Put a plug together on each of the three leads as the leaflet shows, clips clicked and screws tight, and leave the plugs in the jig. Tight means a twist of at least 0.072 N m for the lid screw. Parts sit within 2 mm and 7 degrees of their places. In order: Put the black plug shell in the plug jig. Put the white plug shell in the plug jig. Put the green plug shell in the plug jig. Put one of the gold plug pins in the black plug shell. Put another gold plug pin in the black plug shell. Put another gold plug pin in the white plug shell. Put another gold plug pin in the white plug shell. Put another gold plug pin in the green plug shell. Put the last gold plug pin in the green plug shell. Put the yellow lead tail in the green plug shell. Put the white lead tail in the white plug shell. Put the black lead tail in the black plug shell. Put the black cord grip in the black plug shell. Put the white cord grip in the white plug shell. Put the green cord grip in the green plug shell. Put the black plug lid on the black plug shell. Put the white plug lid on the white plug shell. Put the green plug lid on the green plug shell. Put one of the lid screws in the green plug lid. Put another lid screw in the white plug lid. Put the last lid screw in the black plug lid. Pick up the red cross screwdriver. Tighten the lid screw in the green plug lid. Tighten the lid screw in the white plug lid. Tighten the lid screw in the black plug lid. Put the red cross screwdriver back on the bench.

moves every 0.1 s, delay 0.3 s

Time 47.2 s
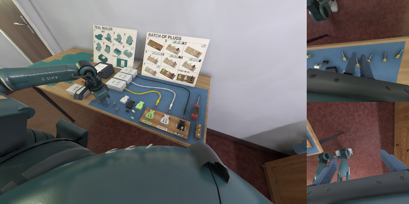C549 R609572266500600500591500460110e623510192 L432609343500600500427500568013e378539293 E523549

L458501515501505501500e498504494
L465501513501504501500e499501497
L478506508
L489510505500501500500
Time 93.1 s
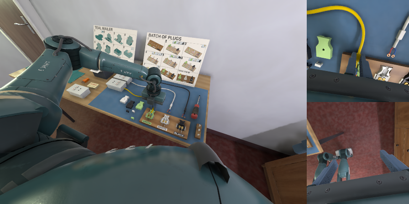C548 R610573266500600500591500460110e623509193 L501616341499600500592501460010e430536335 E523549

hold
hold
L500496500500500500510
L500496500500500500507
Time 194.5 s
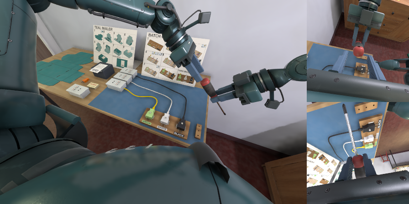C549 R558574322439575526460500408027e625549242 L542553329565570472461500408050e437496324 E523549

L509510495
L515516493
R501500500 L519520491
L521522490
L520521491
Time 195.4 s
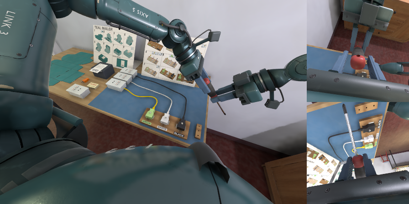C549 R559574322439575526460500408027e625549242 L552564324565570472460500408050e447499327 E523549

hold
L500500500501500500460
L500500500501500500460
L500500500500500500460
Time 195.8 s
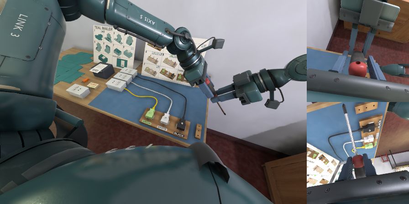C549 R559574322439575526460500408027e625549242 L555567323565570472460500408050e451500328 E523549

L500500500500500500461
hold
hold
R500500500500500500518
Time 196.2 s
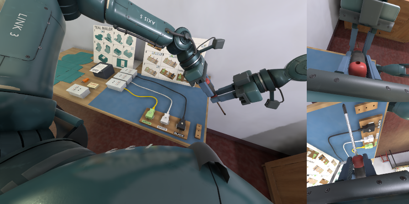C549 R559574322439575526460500408027e625549242 L555567323565571472460501408034e451500328 E523549

hold
hold
hold
R500499500
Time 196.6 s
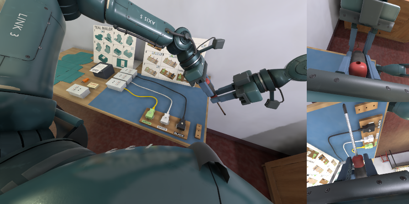C549 R559574322439575526460500408034e625549242 L555567323565571472460501408033e451500328 E523549

R504494498
R510488496
R518480493
R526475490 L499500500
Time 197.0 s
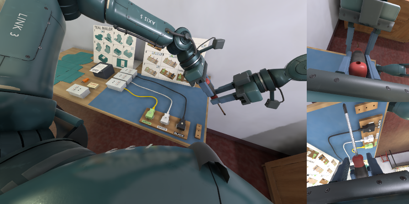C549 R559574322439575526461500408045e625549242 L555567323565571472460501408033e451500328 E523549

R537479485 L494501501500500502500
R546486481 L487501501502501505500
R551493478 L478501502503501508500
R552497478500500500500 L470502503505502510500
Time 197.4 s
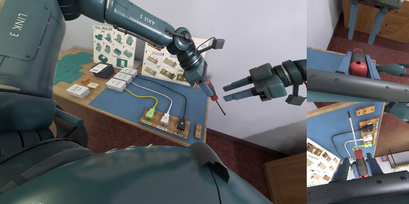C549 R568565318439575526460500408045e627546238 L555567323565571472460501408033e451500328 E523549

R552499479e505493469 L463503505506502513500
R552499479e503494474 L457504505506502516500
R552498478e502496478 L454504505507503516500e484486488
R551499479 L454504505508503516500e480494492
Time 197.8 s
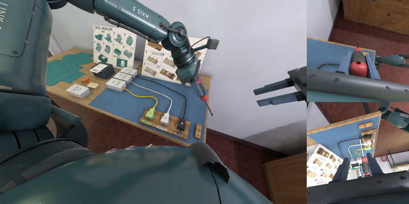C549 R589562309439574526460500408045e630544225 L544568324555580475458501409033e448495324 E523549

R546499481 L452504506508503517500e479498494
R538498484500500499500 L453502506508503517500e480498495
R529499489 L453503506508503516500e479500496
R519500493 L454502507508502515500e480502497
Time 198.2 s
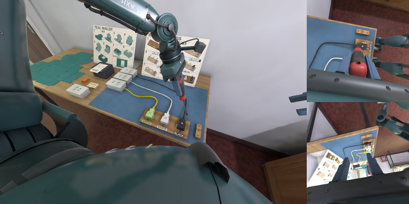C549 R611561300438574526460500408045e631542215 L525570326534593483455500411033e441488319 E523549

R509500497 L460502506507502514500e482504498
L466501505506502512500e486505499
R500500500 L476501503505501509500e490504500
L483500502503501506500e493503500
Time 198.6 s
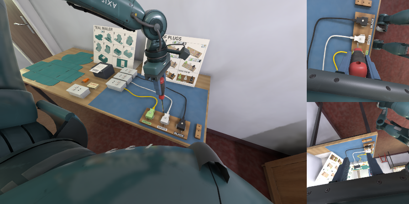C549 R622561295439575527460500408045e631541212 L506571329512599494452500412033e432488317 E523549

L492500501501501503500e497502500
L497500501e499501500
hold
R500500500
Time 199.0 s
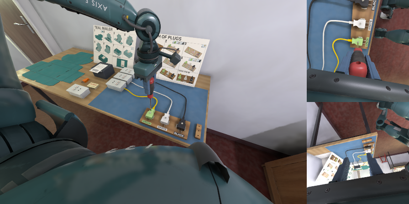C549 R622561295439575526461500408045e631541212 L496571331501600500450500413033e427490317 E523549

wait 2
L500504500e498505503
L500507499500500499500e496509505
L500509499e495510506
L500507500500500499500e496509506
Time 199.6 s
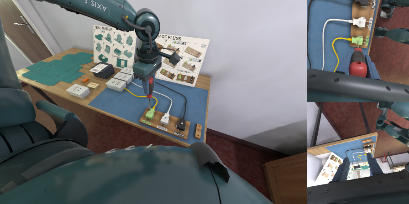C549 R622561295439575526460500408045e631541212 L496571331500600500450500414033e426490317 E523549

L500506500e497509506
L500506500500503500500e496511506
L500504500500522500500e495516508
L499502501500543500500e495515508
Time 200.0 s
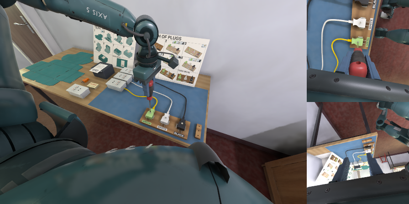C549 R622561295439575526460500408045e631541212 L496575331502600500450501414033e425494320 E523549

L499502501500554500500
L499502500500556500500
L500502500501557500500
L500502500501556500500
